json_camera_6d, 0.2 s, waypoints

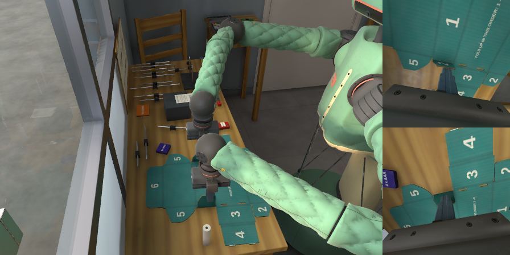R 41 83 1096, 2 77 64, 100 -6 5, 0. L 59 220 929, 2 77 63, 100 -7 4, 0. Camera 1601, -2 -77 -64
{"right": {"position": [0.041, 0.083, 1.096], "rotation": [-0.078, -0.639, 0.765, 0.997, -0.064, 0.048], "gripper": 0.000}, "left": {"position": [0.059, 0.220, 0.929], "rotation": [-0.075, -0.631, 0.772, 0.997, -0.066, 0.043], "gripper": 0.000}}

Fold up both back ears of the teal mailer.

{"right": {"position": [0.044, 0.101, 1.086], "rotation": [-0.078, -0.634, 0.769, 0.997, -0.066, 0.047], "gripper": 0.000}, "left": {"position": [0.058, 0.214, 0.949], "rotation": [-0.075, -0.633, 0.771, 0.997, -0.066, 0.043], "gripper": 0.000}}
